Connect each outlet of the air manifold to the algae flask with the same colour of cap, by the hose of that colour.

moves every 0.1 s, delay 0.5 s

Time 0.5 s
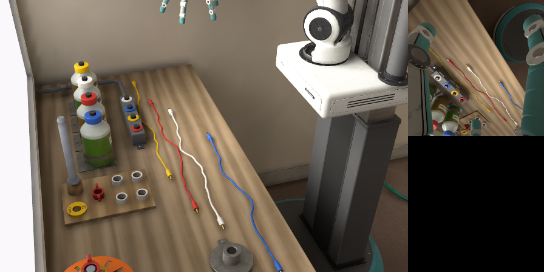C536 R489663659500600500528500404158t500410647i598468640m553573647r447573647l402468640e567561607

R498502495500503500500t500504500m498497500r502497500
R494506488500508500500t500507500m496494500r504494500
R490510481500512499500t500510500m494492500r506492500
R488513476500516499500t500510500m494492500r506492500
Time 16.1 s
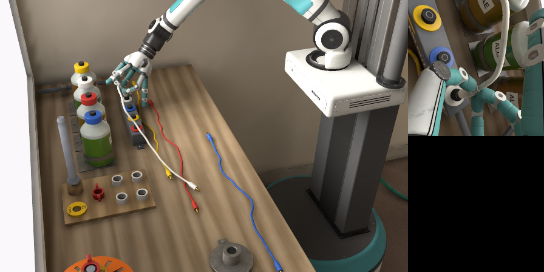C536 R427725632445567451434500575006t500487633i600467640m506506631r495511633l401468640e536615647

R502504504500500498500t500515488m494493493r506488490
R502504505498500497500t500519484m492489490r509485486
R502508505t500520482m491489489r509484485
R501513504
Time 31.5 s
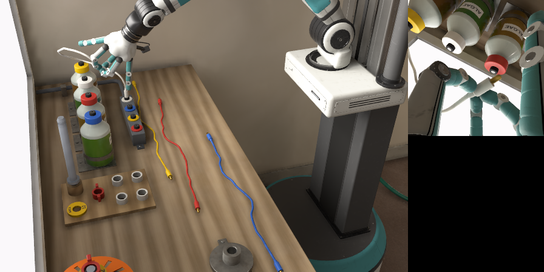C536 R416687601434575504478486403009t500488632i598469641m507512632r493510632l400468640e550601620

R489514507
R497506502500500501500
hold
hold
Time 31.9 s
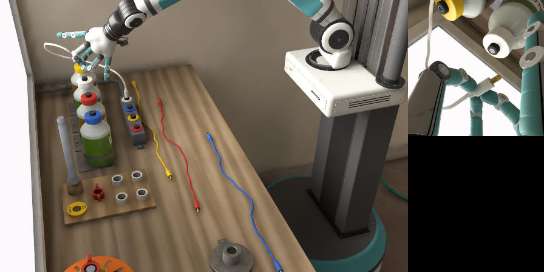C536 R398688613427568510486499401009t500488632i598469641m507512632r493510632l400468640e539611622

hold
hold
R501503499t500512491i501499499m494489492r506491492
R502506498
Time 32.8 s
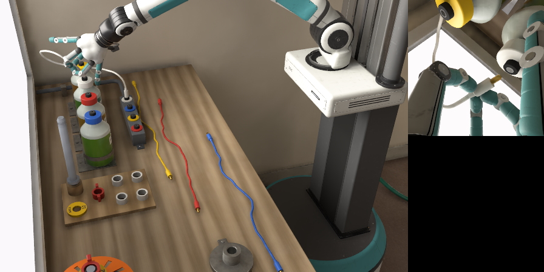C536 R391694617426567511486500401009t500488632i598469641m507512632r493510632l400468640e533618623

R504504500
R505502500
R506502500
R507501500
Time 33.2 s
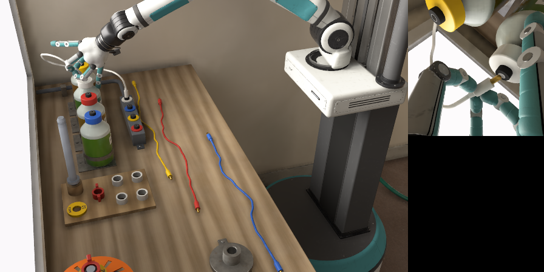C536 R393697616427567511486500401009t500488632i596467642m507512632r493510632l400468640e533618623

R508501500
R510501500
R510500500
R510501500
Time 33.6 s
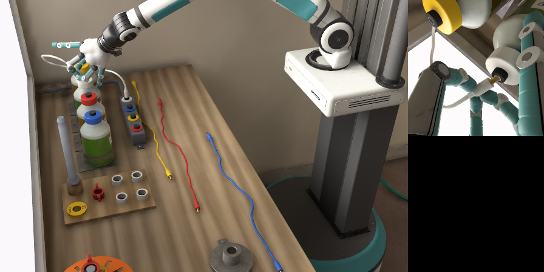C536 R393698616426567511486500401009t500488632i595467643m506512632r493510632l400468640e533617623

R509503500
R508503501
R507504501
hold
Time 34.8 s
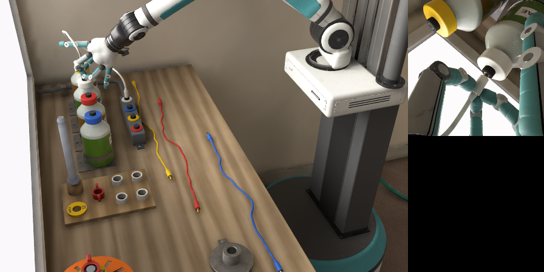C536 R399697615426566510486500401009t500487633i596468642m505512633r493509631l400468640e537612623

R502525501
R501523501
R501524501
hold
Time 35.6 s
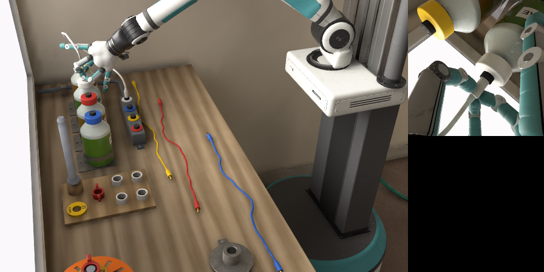C536 R399699616423564509487498401009t500488632i597468642m502512631r491508629l400468640e536614623

Rm496487490
Rt500515488r508491493
Rm496488490
Rt500504496i505499497m502502502r498503504l496498497
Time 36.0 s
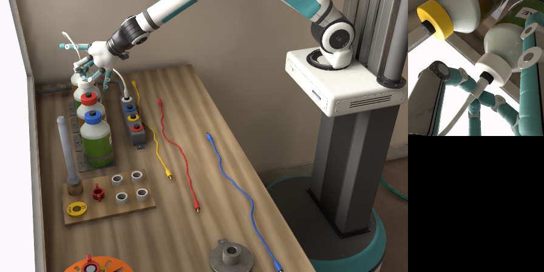C536 R399699616424564509487498401009t500488632i597468642m502512631r491508629l400468640e536614623

Rt500493498m503504500r497504500l498499498
Rl505501503
Rt500492500i504498497m504504499r497504499l511504507
Rt500489504i504498497m507507505r495508506l512504507
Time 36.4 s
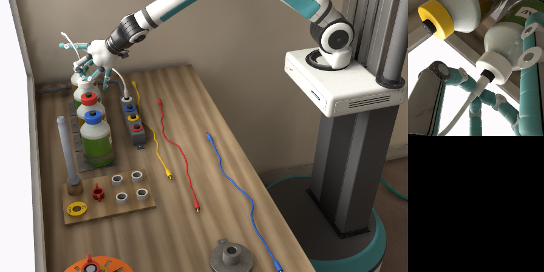C536 R399699615425565509486498401008t500487633i597468642m504511633r493508630l400468640e537613623

Rt500487506m508507506r495508506l512504506
Ri503499498m508507505r495509505l512504506
Rt500494503m508508505r494509505l512504505
Rm507508504r494509504l513504505
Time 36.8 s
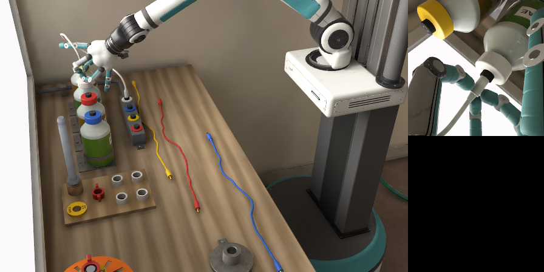C536 R398699615425566509486498401017t500482631i601467639m507515633r490512630l401468640e537613623

Ri502500498m505507504r496506504l508503503
Rm504505503r497505503l506502502
Ri503499498m503504503r498503503l504501501
Rt500500501i504498497r498503503
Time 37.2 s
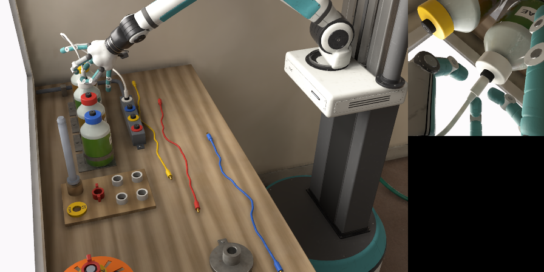C536 R398699615425566509486498401040t500469637i605466636m515522638r485520636l415473648e537613623

Rt500498503m502503502r498503502
Rt500496505i502499498m502503502r498503502l502501500
R501499502t500494506i499501500m502503502r498503502l502501500
Rt500493505i498501502r498502502l502501500
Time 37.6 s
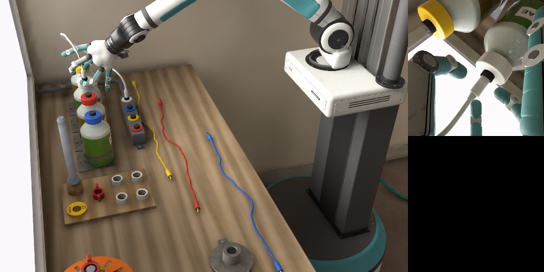C536 R398699615425566509486498401054t500467638i603467638m521530643r480528641l426476652e537613623

R501499502t500494504i495502503r498502502l503501500
Ri494502504r499502502l503501500
Ri500500499r499501501l504501500
Ri504499497l504501500
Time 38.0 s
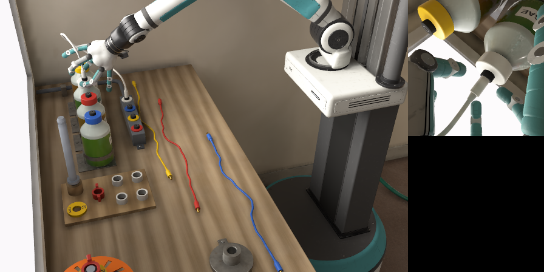C536 R398699615425566509486498401061t500464642i606465635m524533646r477532644l429477653e537613623

R504497500i507498495l507502500
R509492499i507498495l506502499
R515485499500501498500i504498496l506502499
R521477499499501494500i502499498l506502499
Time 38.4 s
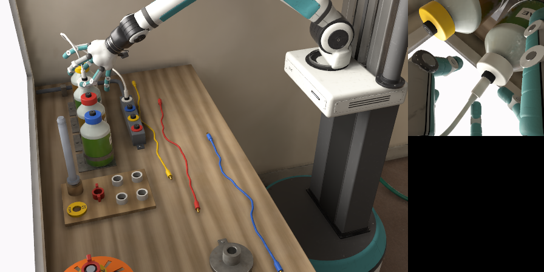C536 R398699616425566509486498401070t500457646i598468641m525535647r475535647l433478653e537613623

R526472498499500491500i498500501l507502499
R528466497498500488500i494502504l507502498
R528462496498500486500i493502504l507502498
R526458496498500484500i494502503l506502498
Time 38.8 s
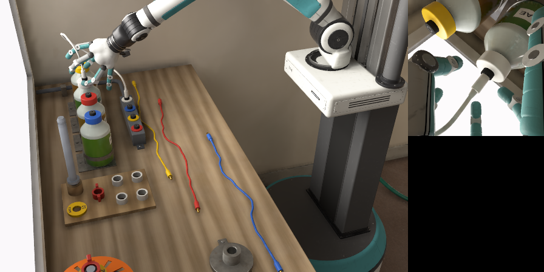C536 R401697615425566509486498401070t500457647i603467638m525535647r475534647l440481652e538611623

R523456496497500484500i496502502l506502497
R518454497497499484500i498501501l506502497
R513453499498499485500l505502498
R508459500499500490500
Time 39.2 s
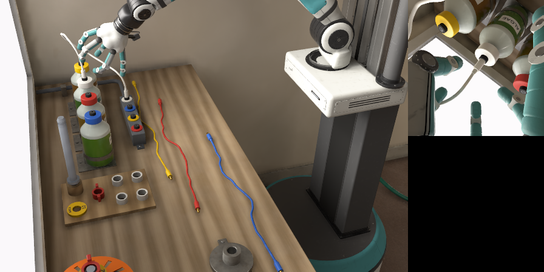C536 R412684614436576509485498401070t500457647i601467639m525535647r475534646l448483651e547603624

R504467501499501495500
R502480502
R501493502
R501499501
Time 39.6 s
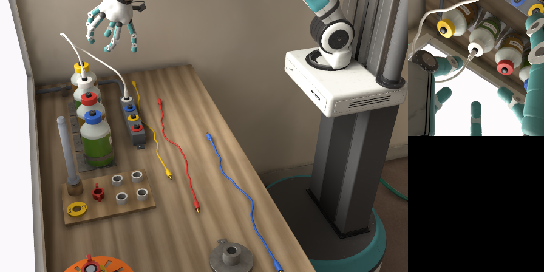C536 R422662612457590505485498401070t500457647i596469641m525535647r475534646l456486647e550601625

hold
R502499502t500500498i517494488m500500498r500500498l478493502
R512499505499502499500t500504494m498497494r502497494l430477482
R524500510498505497500t500507491m496494491r504495491
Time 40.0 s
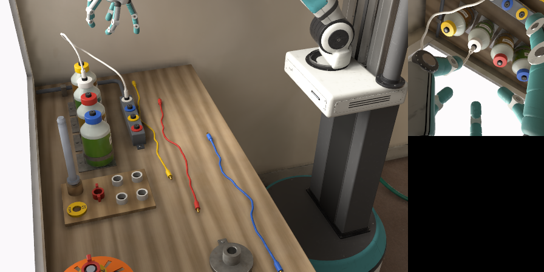C536 R423653612461592504485498401070t500457647i596469641m525535647r475534646l457486647e548602625

R534503517497508496500t500510488m495492488r506493488
R539508523497510495500t500510491m494492491r506492491
R537513529497512494500t500509495i501500499m494492495r506491495
R531519533497514494500t500506499m494491499r506491499
R523524536497515494500m497495500r503496500
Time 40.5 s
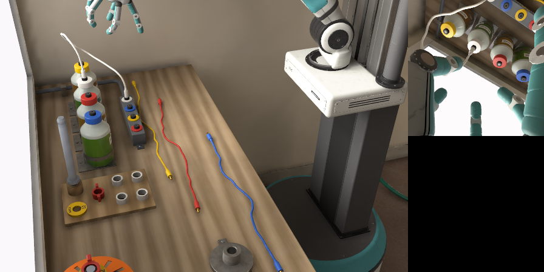C536 R425654613462592504483498401067t500458644i608465634m524534644r475533644l433479650e550600625

R517527538497515494500t500503500m497496500r503496500
R510530538497515494500t500505500m497497500r503496500
R505533537497516494500t500506500
R501534536497516495500t500505497i501500499m497496497r503497497l501500501
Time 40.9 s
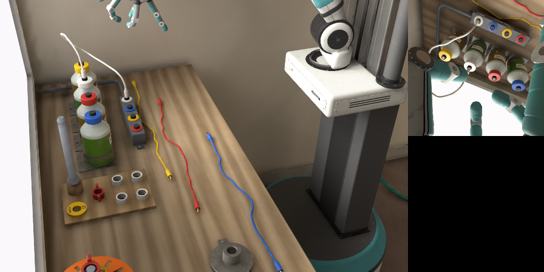C536 R441657622469595505469495405044t500471633i612463630m517524633r482524633l388464630e562593629

R498535535497515496500t500501499i502500498m499499499r501499499l500500499
R495536534497515496500t500501500i502499498
R493537532497515497500i503499497
R492538530498514497500l496499496
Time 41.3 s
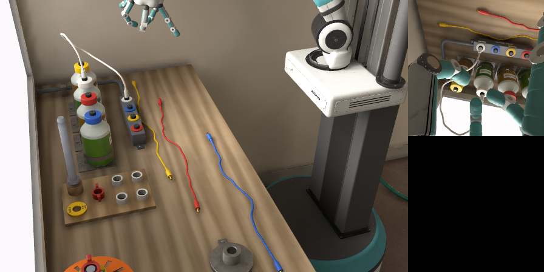C536 R449672640480598506444494417029t500477633i611464631m513518633r487517633l387463629e561593634

R492539529498513497500l496499496
R491540527498513498500
R490541525498513499500l496499496
R490542523498513498500
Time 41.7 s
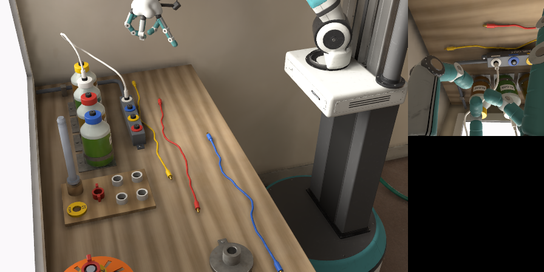C536 R447688656488599505426495433024t500480632i611464631m511516632r489516632l390464632e551600640

R491543520498512498500
R492544516498510497500
R494543512498508497500
R496536507499504498500
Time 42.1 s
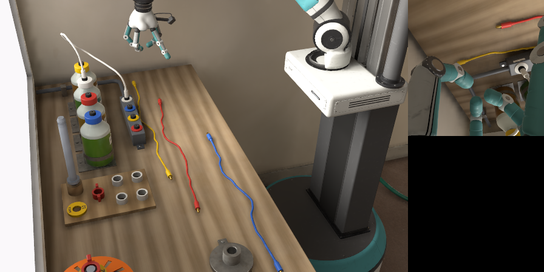C536 R443706668494600503414496450023t500480632i612464630m511516632r489516632l390464632e540610647

R499526503
R501513501
R501504500
hold
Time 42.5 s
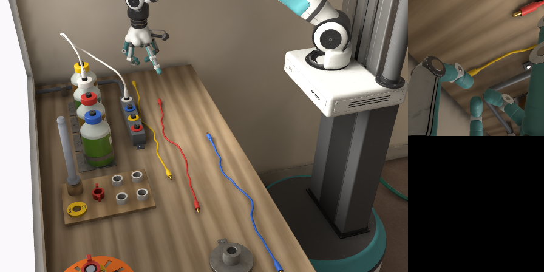C536 R439723675498600501407499464023t500480632i612464630m511516632r489516632l389464631e532621651

hold
hold
hold
hold
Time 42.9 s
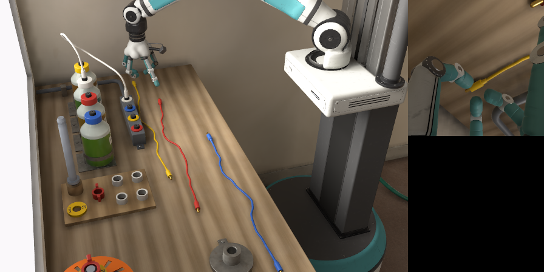C536 R438736678500600500405500468023t500480632i612464630m511516632r489516632l389464631e527629653

R502498499
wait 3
R489509497500495500500
R480518495500490500500
R485519496500493500500
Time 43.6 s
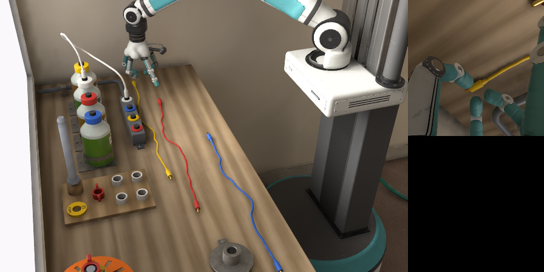C536 R438736677500600500405500468023t500480632i612464630m511516632r489516632l389464631e528629653

R496514499
R501512500
R502513500
R501510500
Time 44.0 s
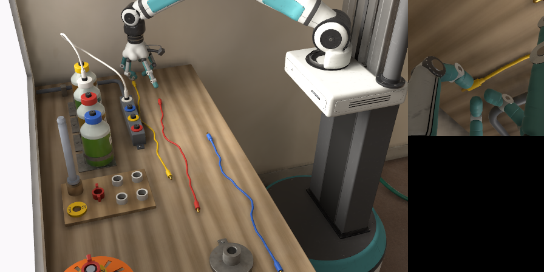C536 R435738676500600500407500463023t500480632i612464630m511516632r489516632l389464631e526632653

R501505500
R501501499500499500500
hold
R501499499500500500500
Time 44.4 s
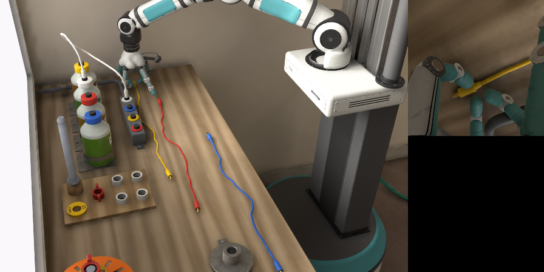C536 R433746676500600500409500459023t500480632i612464630m511516632r489516632l389464631e522640653

R501499500m501500501
Rt500501501i501500499m500499501r500499501l498499498
Rt500505500m498496500r502496500
Rm497496500r503496500
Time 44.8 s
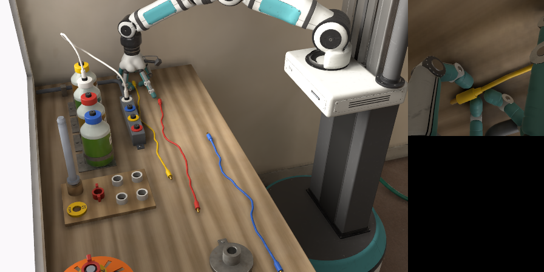C536 R432748676500600500409500458023t500480632i612464630m511516632r489516632l389464631e522641653

Rt500505500i502499498m497496500r503496500
Rt500505500m497496500r503496500
Rt500505500m497496500r501498500
Rt500499500m497496500r500500499
Rt500506496i500500499m497496496r504495496l500500499
Rt500511491i497501503m494492492r507491493l503501502
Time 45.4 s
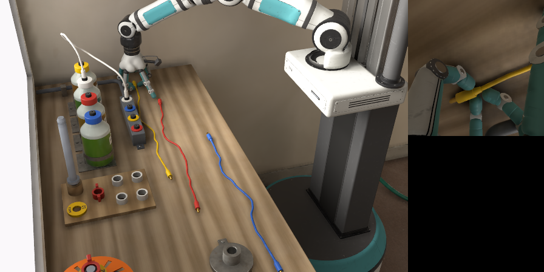C536 R432748676500600500409500458016t500485633i610464632m510513633r490513633l388464630e522642653

Rt500515488i494502505m493490489r509488490l506502505
Rt500510493i493502506m495494495r506491494l506502505
Rt500508494i493502505m496495495l505502504
Rt500509494i494502505m496494495l505501503
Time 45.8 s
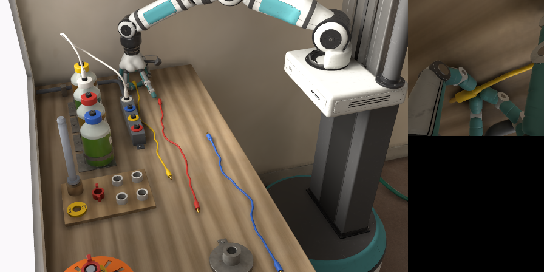C536 R432748676500600500409500458012t500486634i612464630m508510634r491512633l388464630e522641653

Rt500510492i494502504m495493494r506490492l504501503
Rt500512491i494502504m494492493r507489491l504501503
R502499499t500512490m494491492r507488490
R505489498i494502504
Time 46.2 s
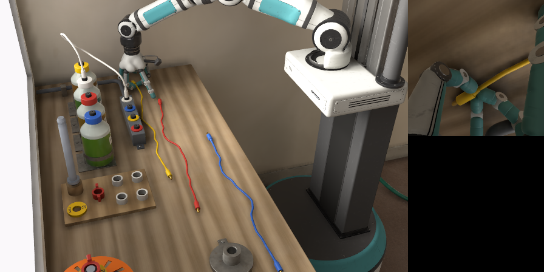C536 R432748676500600500409500458007t500489632i606465635m506508631r493511633l395466636e522641653

R508477496499501501500t500512490i494502504
R510466493497503503500i493502504
R512463490494506504500
R510466489492509505500i495502503
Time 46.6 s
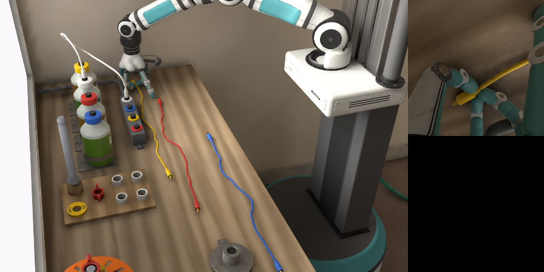C536 R432747676500600500409500458007t500489632i603466637m506508631r493511633l398467638e522641653

R509471487490512506500i496502502
R508474484489513506500
R508475482489512506500
R507476479489512506500i498500501
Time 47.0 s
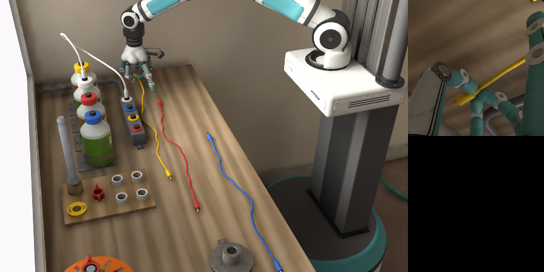C536 R436737674497600497408497461007t500489632i596469642m506508631r493511633l401468640e526632652

R506477477489513506500
R506479474488513505500
R506481472488512505500
R505482470488512505500
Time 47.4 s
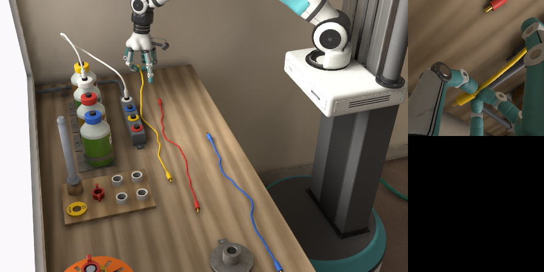C536 R439725667487598484403484480007t500489632i591471644m506508631r493511633l401468640e534619652

R504484468488512504500
R503486466488513503500
R502488465488513503500
R502491463488512502500
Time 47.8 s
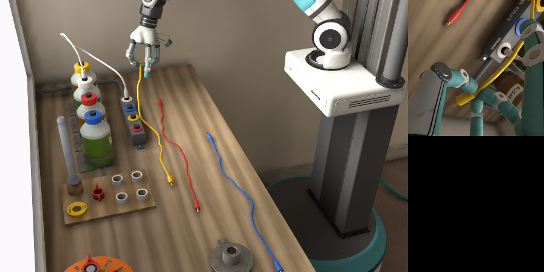C536 R441714654472591470404473506007t500489632i590471645m506508631r493511633l401468640e544607649

R501493462488512501500
R500496460488513501500
R499499459488513500500
R498502459488513499500
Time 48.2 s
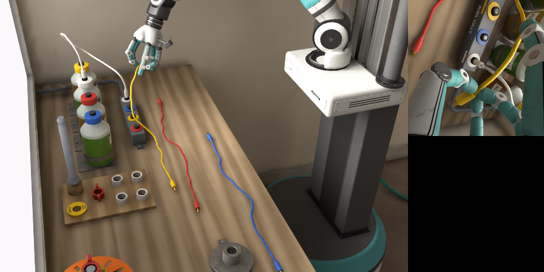C536 R442708639461583461409471530007t500489632i590471645m506508631r493511633l401468640e550601644

R496506460488513498500
R495512461489513497500
R494516463490512496500
R492521467491510495500
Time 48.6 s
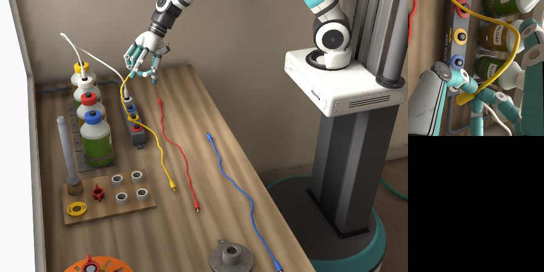C536 R441706621452576456417478552007t500489632i590471645m506508631r493511633l401468640e553598639

R491525472493507494500
R492525481497503496500
R494520489
R497511495
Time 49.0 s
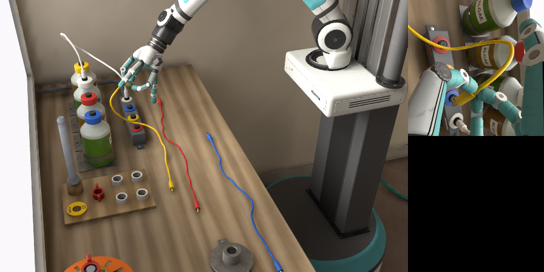C536 R439710605447571454428490568007t500489632i590471645m506508631r493511633l401468640e551600634

R500503499
hold
hold
hold
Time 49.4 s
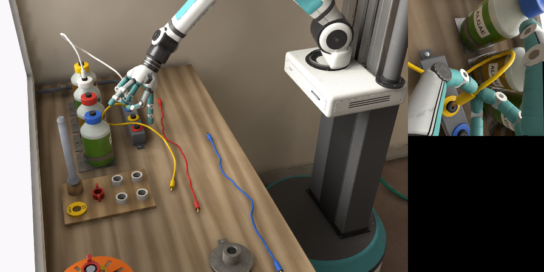C536 R434722594448571453433500575007t500489632i590471645m506508631r493511633l401468640e541607629

hold
hold
R500500502
hold
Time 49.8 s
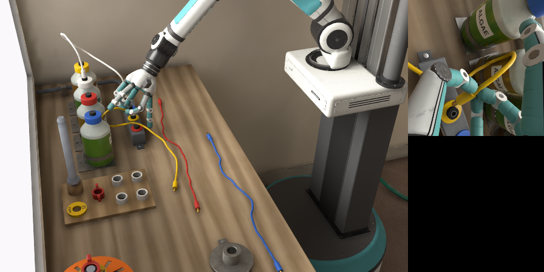C536 R434723594448571453433500575007t500489632i590471645m506508631r493511633l401468640e541608628

R501499501
hold
hold
R496504509
R492508516t500511491m494493493r506489491
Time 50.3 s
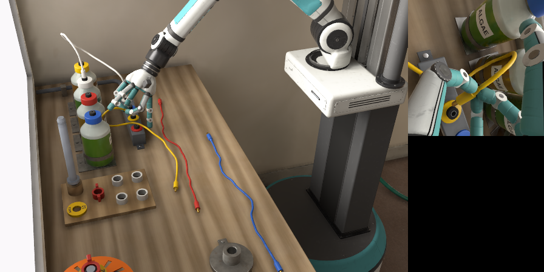C536 R434723594448571453433500575007t500489632i590471645m506508631r493511633l401468640e541608628

R495509513
R501506506t500511492m495493493r506490492
R503505502t500510492
R503504502
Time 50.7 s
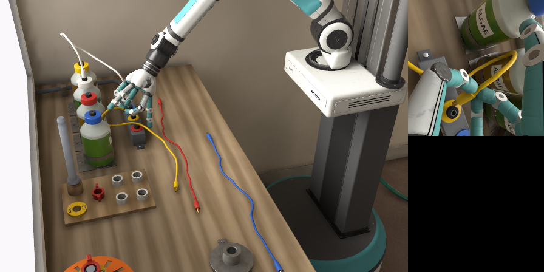C536 R434723594448571453433500574007t500489632i590471645m506508631r493511633l401468640e541608629

R503504503t500507495i499501500m497496496r504492495
R504503503
R504502504499501501500t500508494m496495495r504492494
R505501506t500509493m495494494r505491493
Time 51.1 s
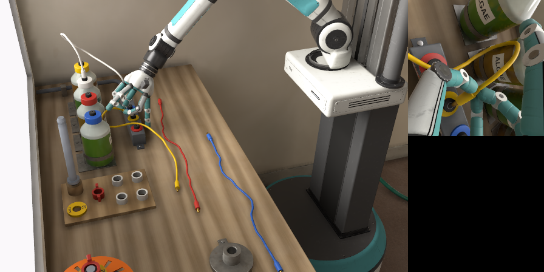C536 R432727599448571453433500574007t500489632i590471645m506508631r493511632l401468640e538611631

R506501507499500501500t500510492m494493493r505490492
R506500508
R507500509499500501500
R507501509m494494494
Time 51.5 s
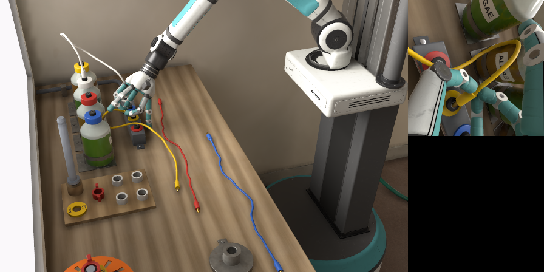C536 R433728599447571453433500574007t500489632i588471645m507508632r494511633l401468640e538611631

R507501509499500501500
R507502508
R506503507500500501500
R505504506
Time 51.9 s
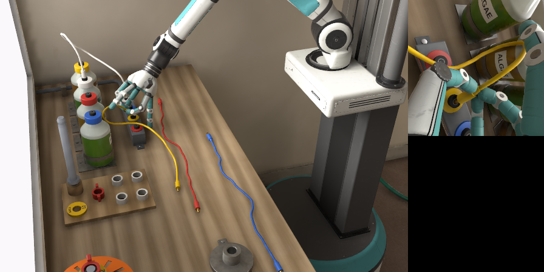C536 R434727600446569452434500575007t500489632i588472645m507508631r494511632l401468640e539610632

hold
hold
hold
R502503504500500499500t500513490i501499500m496493496r506489491
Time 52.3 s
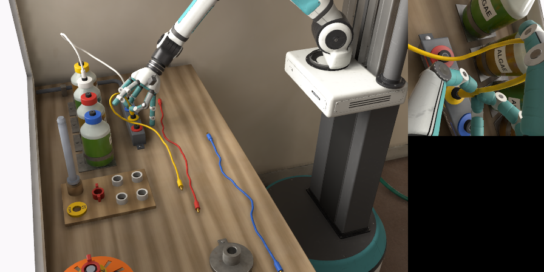C536 R436726603445567451434500575006t500488633i588472645m505507629r494511633l401468640e540609633

R502504504499500498500t500517485m493490492r508485487
R502508504t500518484r509485486
R502512504m493490491
R502516503
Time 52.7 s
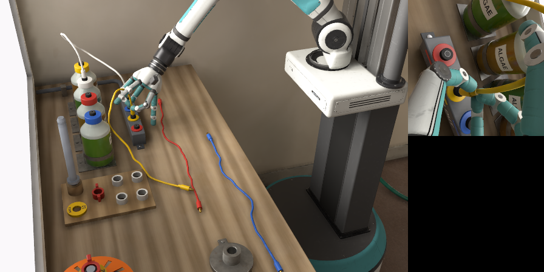C536 R437726603444566450434500575006t500488633i588472645m505507629r494511633l401468640e540608634

R502519503
R502517503
R502519503
hold
